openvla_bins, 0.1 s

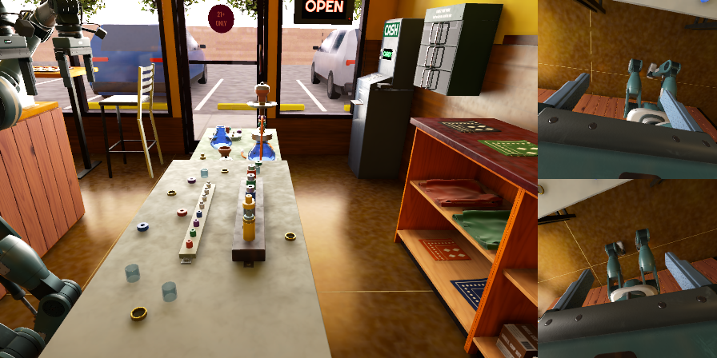R -559 -185 725, -1 92 40, -6 40 -92, 110. L -573 -299 1010, -1 92 40, -5 40 -92, 110. Base. Camera 506, 2 -92 -40

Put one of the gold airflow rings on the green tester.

128 128 128 128 128 128 255 128 128 128 128 128 128 255 150 131 130
